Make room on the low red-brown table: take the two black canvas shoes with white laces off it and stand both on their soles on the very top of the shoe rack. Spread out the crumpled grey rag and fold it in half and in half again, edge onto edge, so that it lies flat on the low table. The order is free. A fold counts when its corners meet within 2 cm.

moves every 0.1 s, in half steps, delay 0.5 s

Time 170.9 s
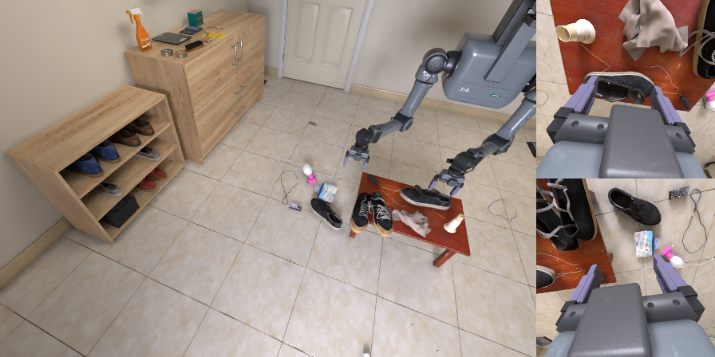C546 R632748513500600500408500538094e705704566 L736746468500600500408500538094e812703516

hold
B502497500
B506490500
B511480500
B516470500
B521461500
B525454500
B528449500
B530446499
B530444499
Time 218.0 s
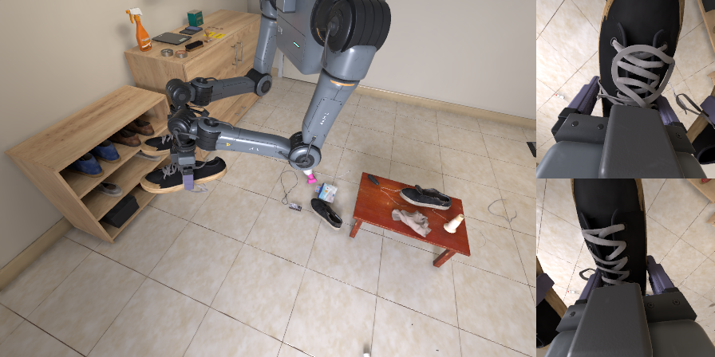C546 R420662451487599496470500596071e494624511 L435661403487599496470500595087e529624398

B516496488
B517496488
B517496488
B517496489
B517496489
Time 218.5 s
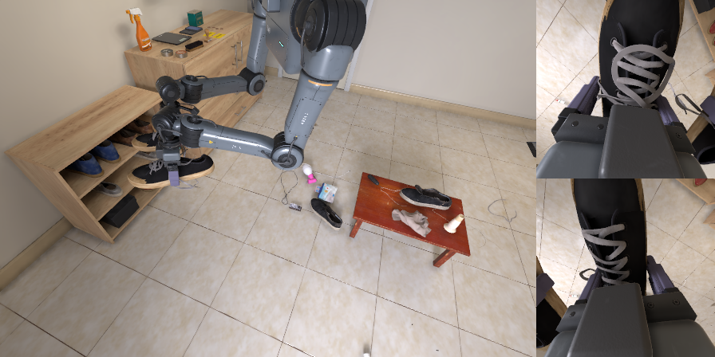C546 R410662456487599497475500597071e486624513 L423661407487599497475500597087e517624398

B517496488
B517496488
B517496488
B517496488
B517496488
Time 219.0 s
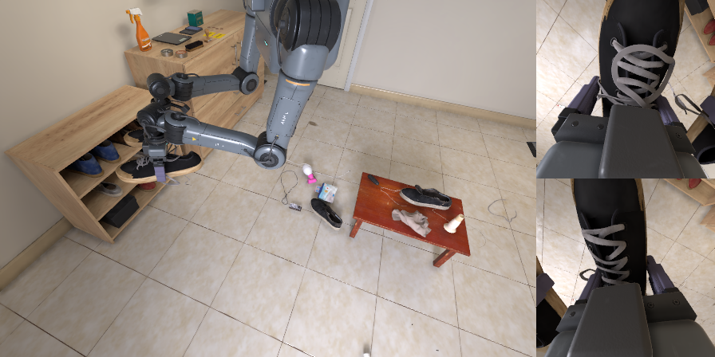C546 R400662461487599497479500598071e479624515 L411661412486599497479500598087e504624399

B517496489
B517496489
B517496488
B517496488
B517496488
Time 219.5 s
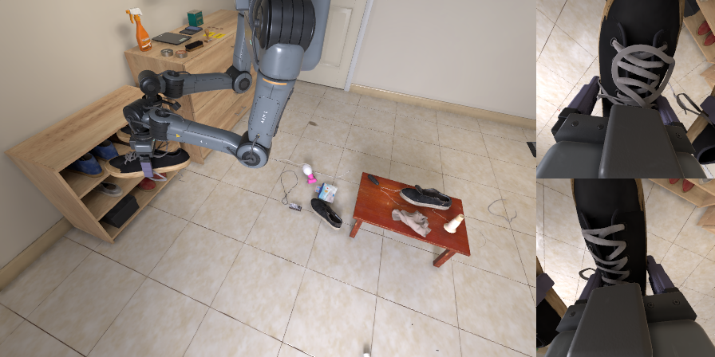C546 R391662467487599498484500599071e472624517 L399661418486599498484500599087e492624400

B517496488
B518495488
B518495488
B517496488
B517496488
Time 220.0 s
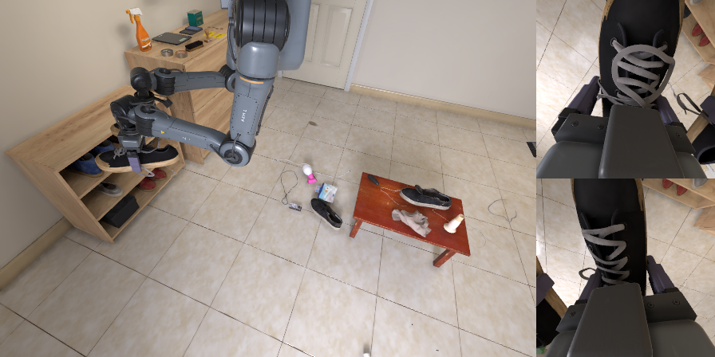C546 R381662473486599498488500599071e465624519 L387661423486599498488500599087e479624401

B517496489
B517496489
B516496488
B516496488
B517496489
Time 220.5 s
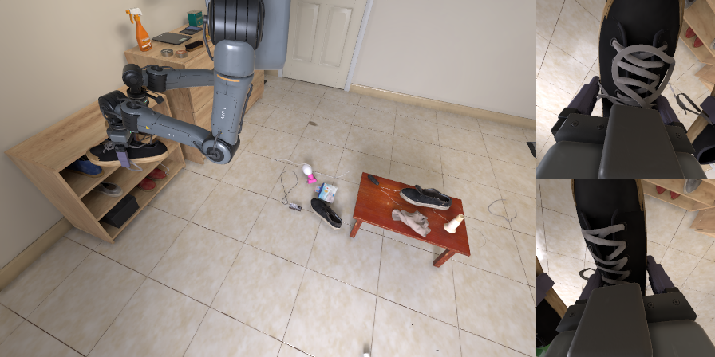C546 R372661480486599499493500600071e457624522 L376661430486599499493500600087e466624404

B517496489
B517496488
B517496488
B516496489
B516496489
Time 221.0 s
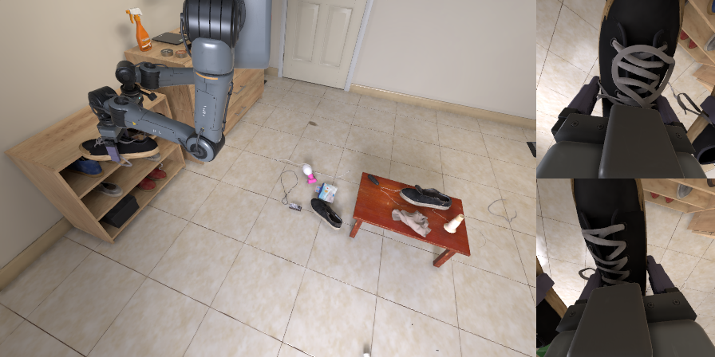C546 R364662487486599500497500600071e451624525 L365662437486599500497500600087e454624407

B516496489
B516496489
B516496489
B516496489
B516496489
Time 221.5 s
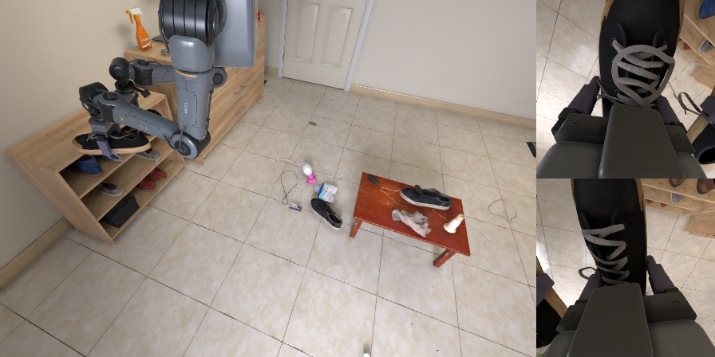C546 R355662494486599500502500600071e444624529 L354661444486599500502500600087e442624410

B516497489
B516497489
B515496489
B515496490
B515496490
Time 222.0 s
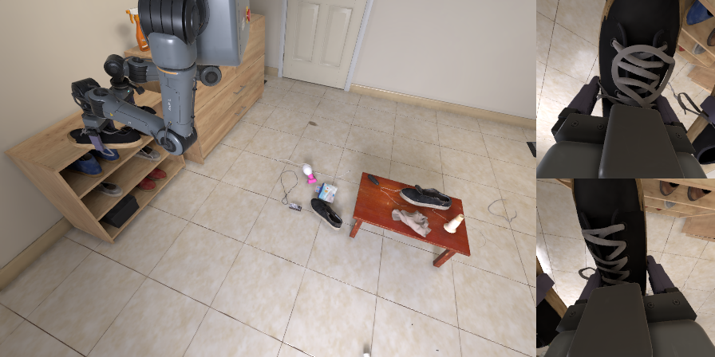C546 R348662502486599501506500600071e438624532 L345661452486599501506500600087e431624414

B515496490
B515497490
B515497490
B514497490
B514496490
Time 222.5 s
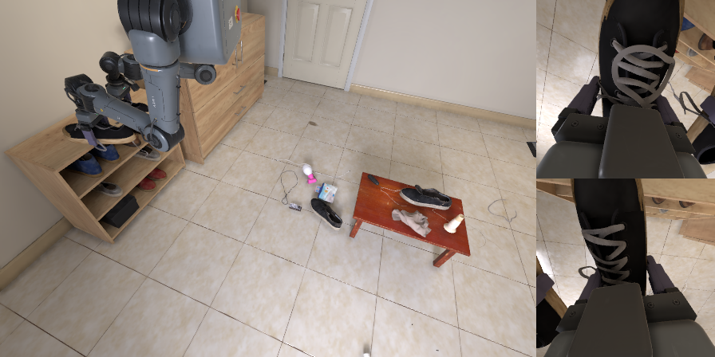C546 R341662509487599501510500599071e432624536 L336662460486599502510500599087e420624418

B514496490
B514497490
B514497490
B514497491
B514497491
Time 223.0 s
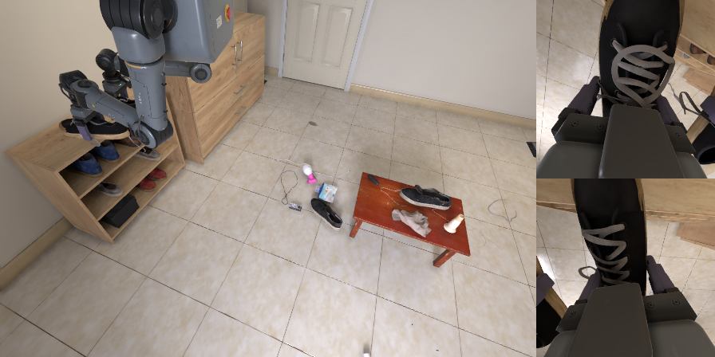C546 R334662516487599502514500599071e427624540 L327661467486599502514500599087e410624422

B513497491
B513496491
B513496491
B513497491
B512498491
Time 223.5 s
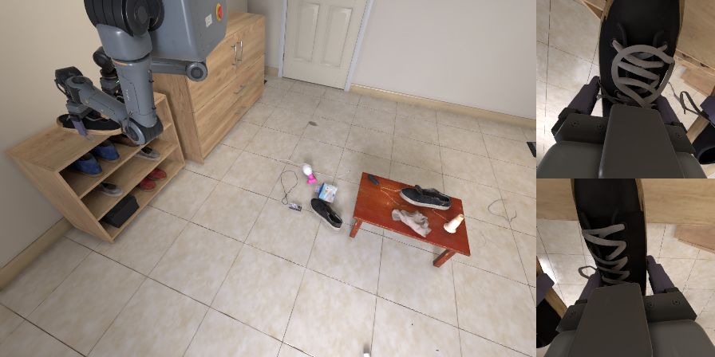C546 R329662524487599502518500598071e422624543 L320661474486599503518500598087e401624426

B512497492
B512497492
B512497492
B512497492
B512497492
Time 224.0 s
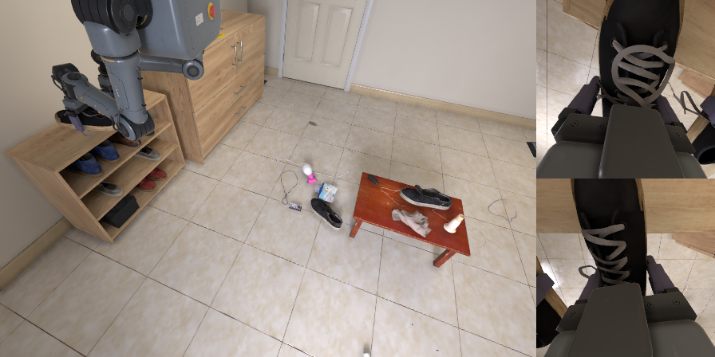C546 R323662531487599503521500598071e417624547 L313661482487599503521500598087e392624431

B511498492
B511498492
B511497493
B510497493
B510498493
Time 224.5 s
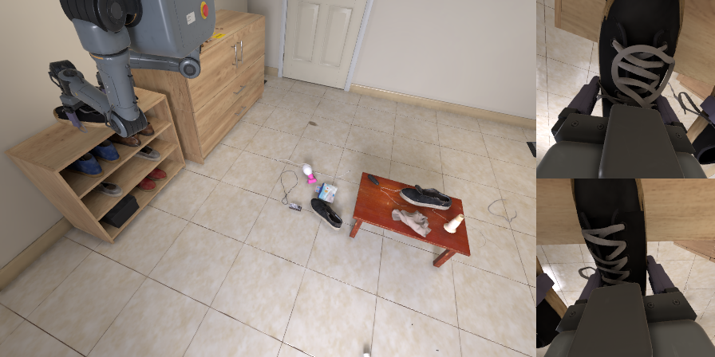C546 R319662537487599503525500597071e413624550 L307661489487599503524500597087e385624435

B510498493
B510498493
B509498493
B509497494
B509497494
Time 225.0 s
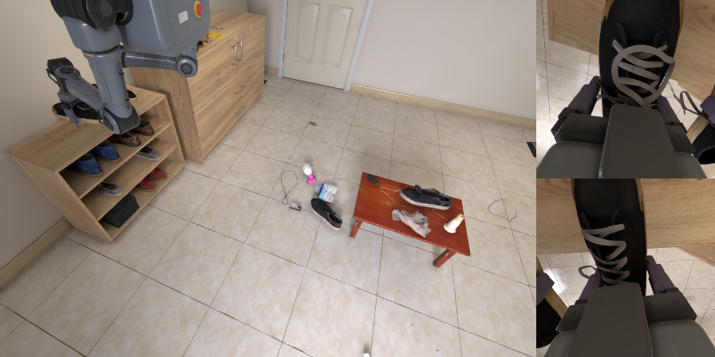C546 R315661543487599504527500596071e410624553 L301661495487599504527500596087e378624439

B509498494
B509498494
B508498495
B508498495
B507499495
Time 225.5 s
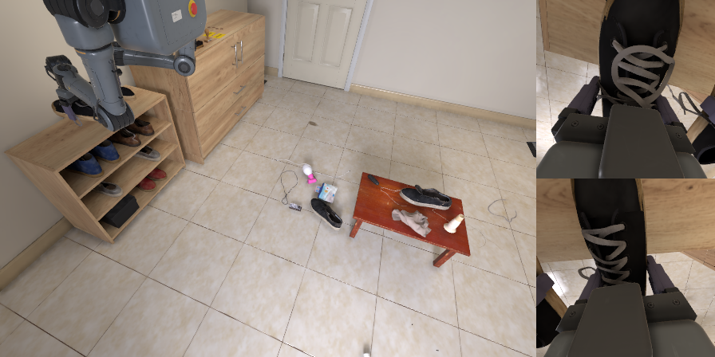C546 R312662548487599504530500595071e407624556 L297662501487599504530500596087e372624443

B507499495
B507498495
B507498495
B507498495
B506499496
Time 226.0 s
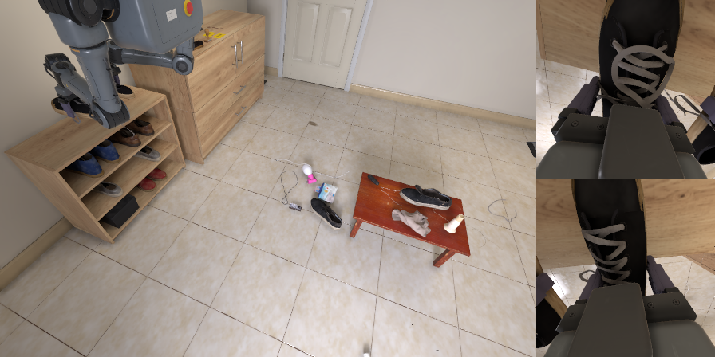C546 R309662553487599504532500595071e404624559 L293662506487599505532500595087e367624446

B506499496
B506499496
B505499496
B505499496
B505498497
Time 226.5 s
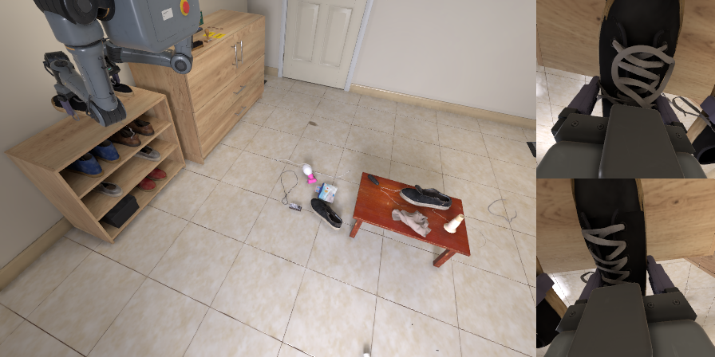C546 R307662557487599505534500594071e402624561 L290661510487599505533500594087e363624449

B504498497
B504499497
B502500497
hold
B500499498
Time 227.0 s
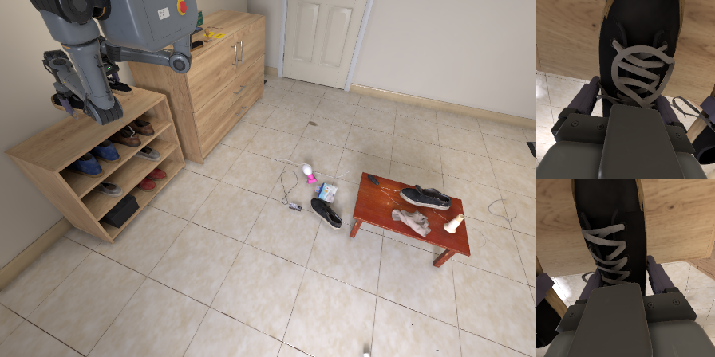C546 R305662560487599505535500594071e401624563 L288662513487599505535500594087e360624451

B500499498
B500499498
B500499498
hold
B500500499
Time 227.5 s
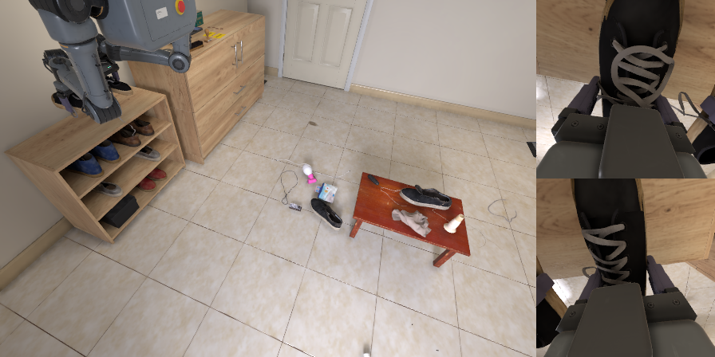C546 R305662562487599505536500593071e400624564 L287661515487599505536500593087e359624452

hold
B500500499
hold
hold
hold
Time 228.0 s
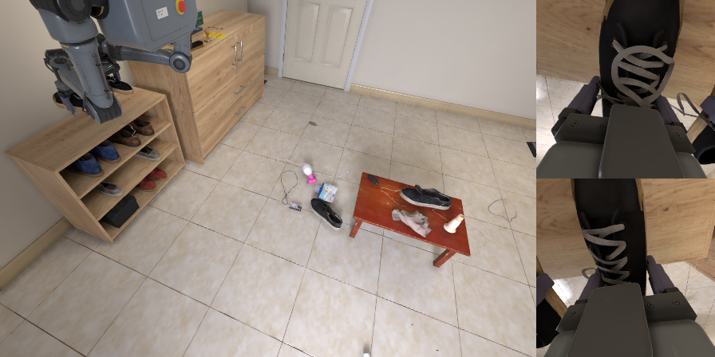C546 R305662563487599505537500593071e401624564 L287661517487599505536500593087e358624453

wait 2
R496506501 L494506503
R489516502 L489516502
R480532505 L479532503
R471544507 L470544505
R467552508 L466552507501502501500
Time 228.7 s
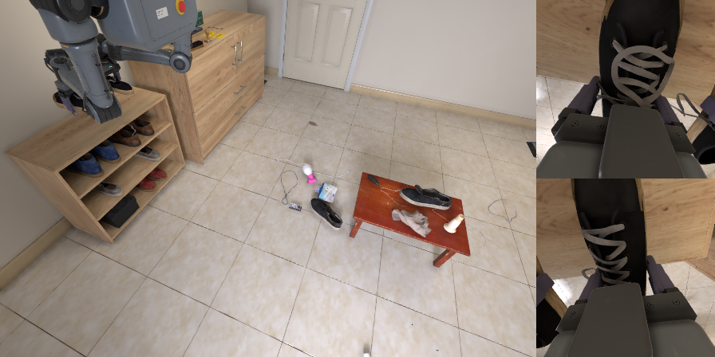C546 R306662563487599505537500593071e401624564 L287661517487599505537500593087e358624453

R466554507501502501500 L465556509
R467556505 L465556509
R467556508 L466554507
R468552507 L467552508
R471548507500502503500 L471548507500502500500
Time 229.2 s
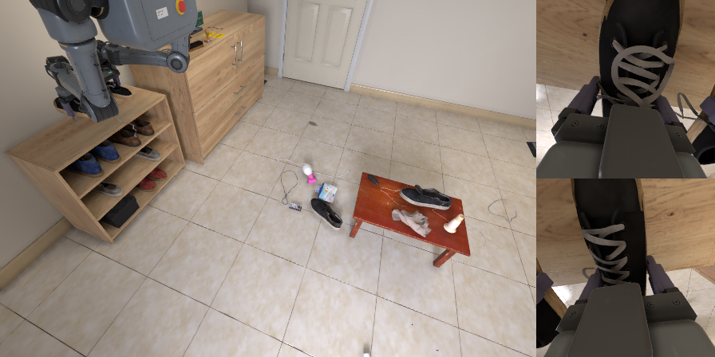C546 R300672565488599505537500593071e397623562 L281672518487599505537500593087e354623454

R478542506 L478542506
R484536503 L483536505
R491528502 L490530504
R494522503 L496522501
R497520500 L499520501
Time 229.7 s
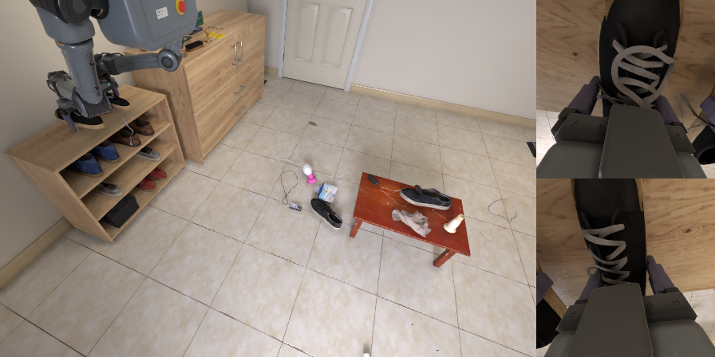C546 R291688566487599505538500592071e388620560 L272688520488599505538500593087e346620458

R499518499 L499518501
L499508501
L499508499
R500510500
hold
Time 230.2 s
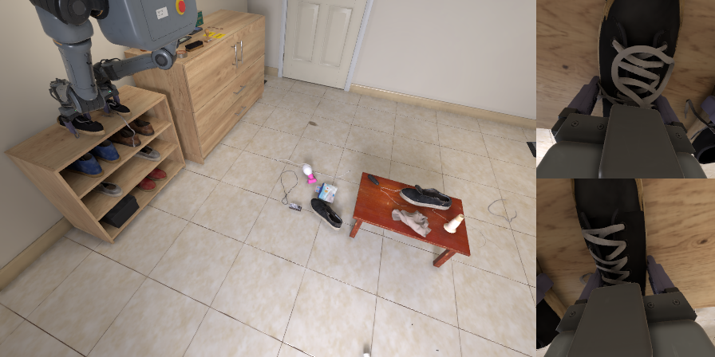C546 R289697567487599506538500592071e383619559 L270697521488599505538500592087e342618460

hold
R500508500499500499523 L499506499500500500510
L500508500
L500506500
R500506500 L500504500
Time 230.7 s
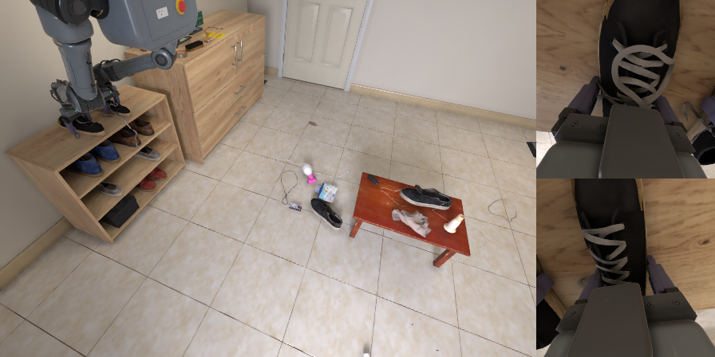C546 R289697567486599506539500592071e384619559 L270697521487599506538500592087e342618460

R497498500
R500494500 L500498497
R503486500 L501488499500500500500
R503474500 L501476499
R500452500 L500454500
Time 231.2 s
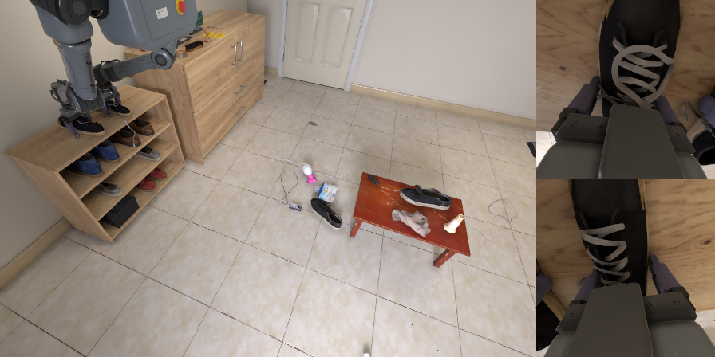C546 R289697567487599506539500592094e383619559 L270697521487599506538500592094e342618460

R500434500 L500434500
R503426503500498500500 L500426497500502500500
R508426506501494499500 L503426492500504500500
R516438512503490500500 L507440483499510501500
R526454517504484502500 L509454474497514503500
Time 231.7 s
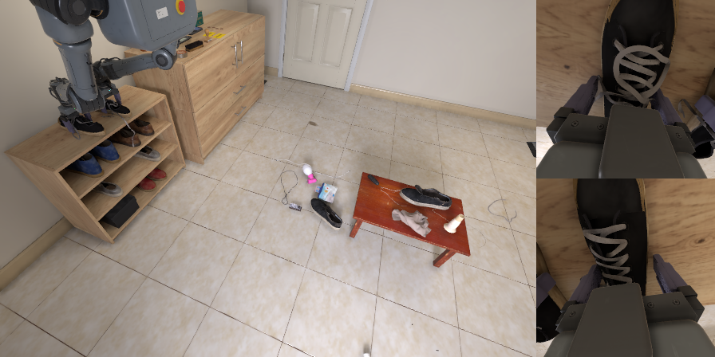C546 R289691567487599506539500592094e385619560 L270691521487599505538500592094e343619459

R535474525504478502500 L513472464497520505500
R542486529507474502500 L517484456497526508500
R548492532507472502500 L517492450495528507500
R549494534507470502500 L517496450497528505500
R548496535508470503500 L517496450498528507500
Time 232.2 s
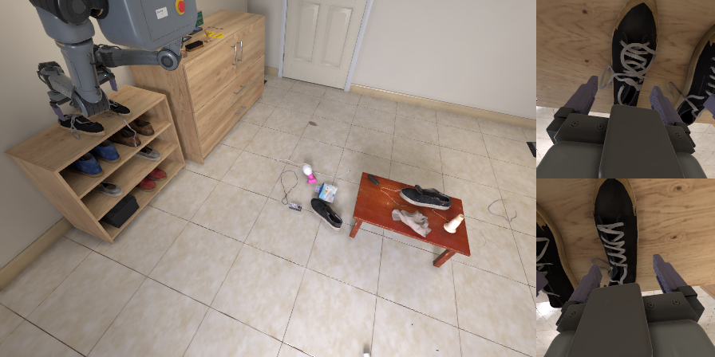C546 R292673570485599507531498595094e391621563 L271673517486599506545501589094e348621456

R546496534508470503500 L515496451497528508500
R541498528505474503500 L514498458497524505500
R530498522504480502500 L510498469498518504500
R519498515504488502500 L505496479498512504500
R512498511503492500500 L502498487499508501500
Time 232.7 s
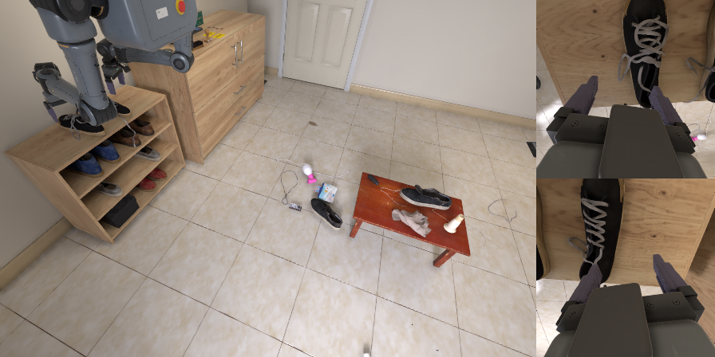C546 R305670579481598509504492600094e406625565 L275670504480598508566507575094e358624447

hold
L500500500
hold
hold
hold
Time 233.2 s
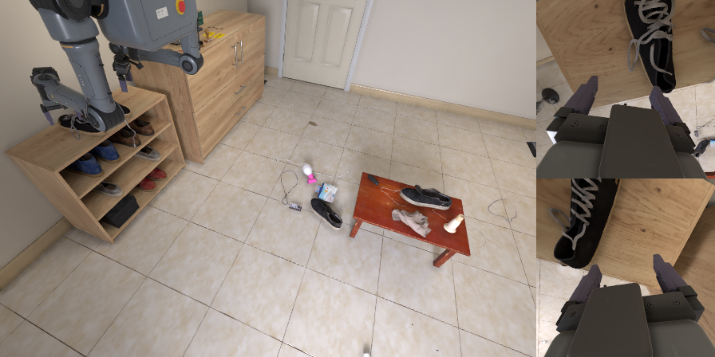C546 R313669584478597509487488598094e414625563 L278669496478597509577512563094e364625443

B498500501
B495501503
B492503504
B489504506
B486504508
B483505510
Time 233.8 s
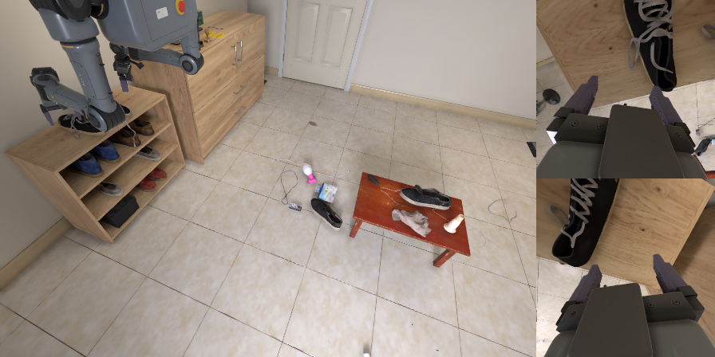C546 R313669584478597509487488598094e414625563 L278669496478597509577512563094e365625443

R501500502 B479506512
B476507514
B473508515
B471509517
B468509519
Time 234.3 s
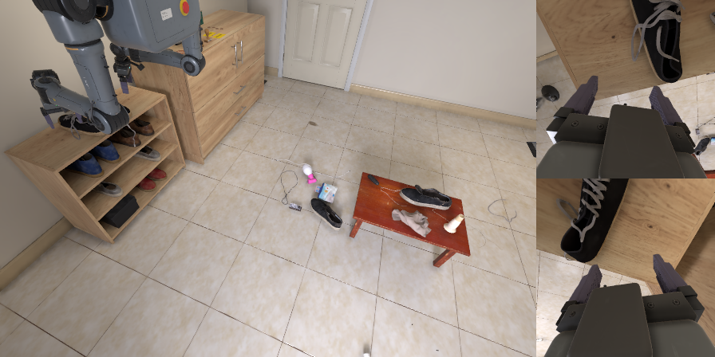C546 R316669577477597508484488598094e418625558 L284669488478597509575512565094e372625438

B465510520
B462511522
B459511523
B456512525
B454513526
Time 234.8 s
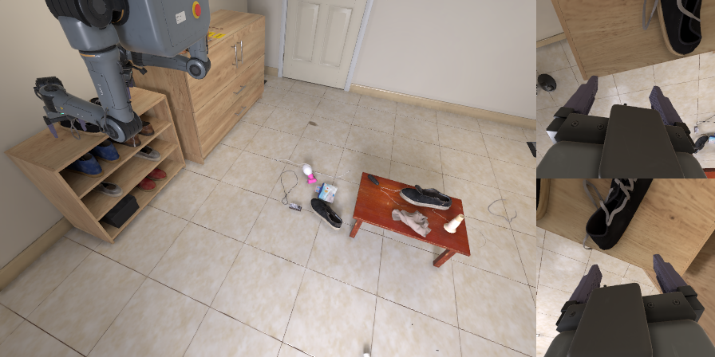C546 R324669562477597507478488597094e427625549 L297669471477597507571512569094e388625426

B451514528
B449514529
B447514531
B445515532
B443516533
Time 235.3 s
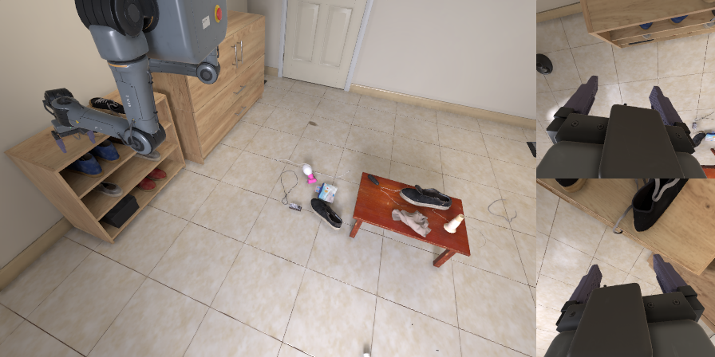C546 R338669540477597505469488594094e441625537 L320669447477597505564512576094e415625411

B441516534
B439517535
B437517535
B436517536
B434517537
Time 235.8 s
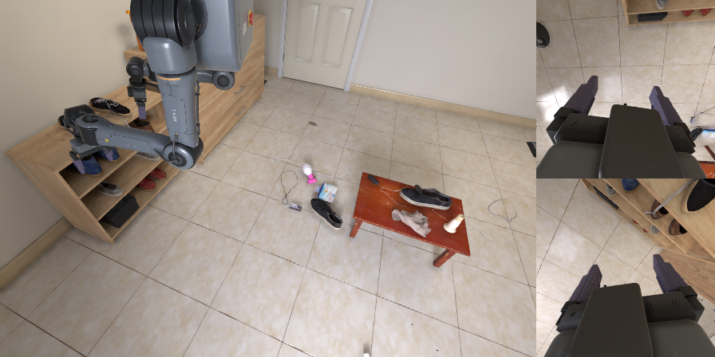C546 R359669514476597502458488590094e462625523 L352669419476597502555512583094e451625395

B433518539
B432518539
B431519539
B430519540
B429519541
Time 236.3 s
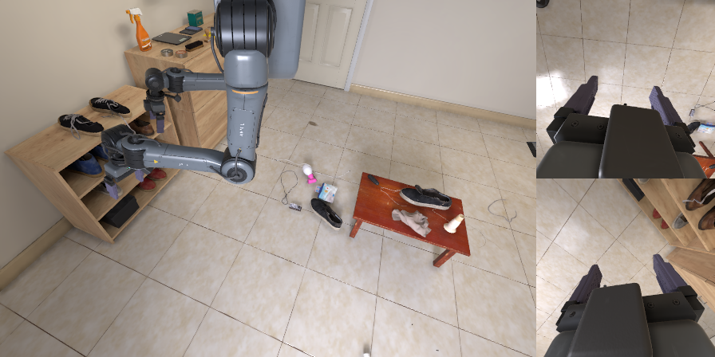C546 R387669486476597499446488583094e488625510 L394669392476597499543512590094e495625382

B429519541
B429519540
B428519541
B428519541
B428519541
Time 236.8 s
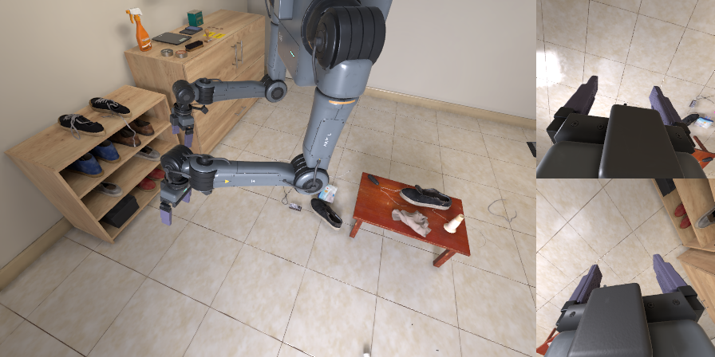C546 R423669461477597495433488574094e518625500 L444669368476597495528512595094e545625374

B428519541
B428519541
B429519541
B429519540
B430518540
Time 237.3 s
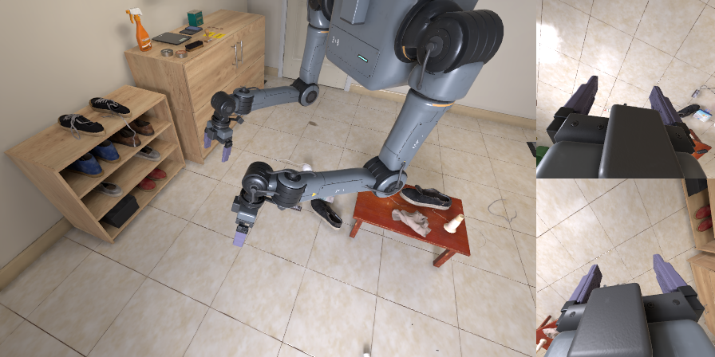C546 R463669441478597491423488562094e550625495 L498669353478597491513512599094e597625375

B431518539
B432518539
B434518538
L500500500498500500500 B435518537
B436517536
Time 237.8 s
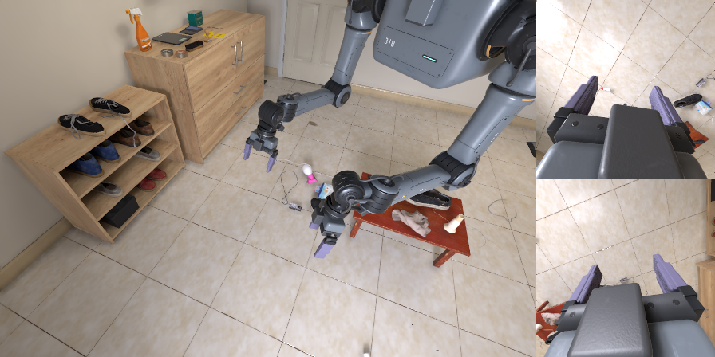C546 R505669428479597488414488549094e583625495 L554669347479597488497512599094e648625384

B438517536
B439516535
B441516534
B443516533
B445515531
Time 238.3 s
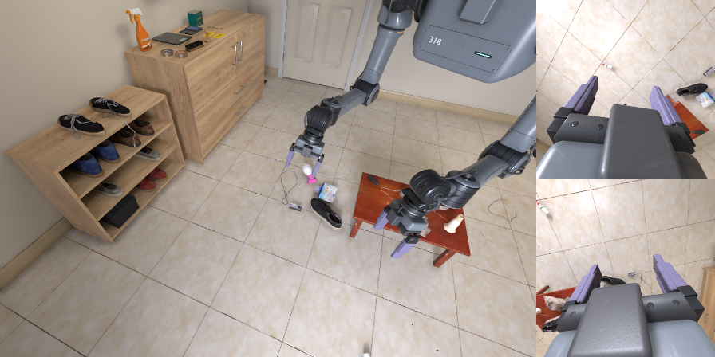C546 R546669422481597485407488536094e613625500 L606669349481597484482512598094e694625399

B447514530
B450514529
B452514528
B454513526
B457512524
